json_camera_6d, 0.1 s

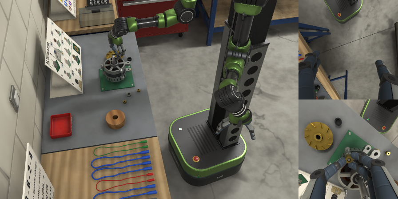R -183 -269 1951, 7 68 73, 75 45 -49, 6, tips 0 -13 145, 12 14 147, -12 6 145. L 371 145 1421, 3 65 76, 96 19 -20, 126, tips 0 75 145, 12 -74 147, -12 -74 147. Base. Camera 1439, -3 -65 -76
{"right": {"position": [-0.183, -0.269, 1.951], "rotation": [0.656, -0.587, 0.474, 0.751, 0.446, -0.487], "gripper": 0.006, "thumb": [0.000, -0.013, 0.145], "index": [0.012, 0.014, 0.147], "middle": [-0.012, 0.006, 0.145]}, "left": {"position": [0.371, 0.145, 1.421], "rotation": [0.275, -0.736, 0.619, 0.961, 0.193, -0.198], "gripper": 0.126, "thumb": [0.000, 0.075, 0.145], "index": [0.012, -0.074, 0.147], "middle": [-0.012, -0.074, 0.147]}, "base": [0.000, 0.000, 0.000]}

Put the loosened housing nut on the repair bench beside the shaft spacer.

{"right": {"position": [-0.182, -0.270, 1.950], "rotation": [0.184, -0.748, 0.637, 0.980, 0.090, -0.177], "gripper": 0.000, "thumb": [0.000, -0.003, 0.141], "index": [0.012, -0.001, 0.141], "middle": [-0.012, 0.003, 0.144]}, "left": {"position": [0.372, 0.145, 1.421], "rotation": [0.275, -0.736, 0.619, 0.961, 0.193, -0.197], "gripper": 0.126, "thumb": [0.000, 0.075, 0.145], "index": [0.012, -0.074, 0.147], "middle": [-0.012, -0.074, 0.147]}, "base": [0.000, 0.000, 0.000]}
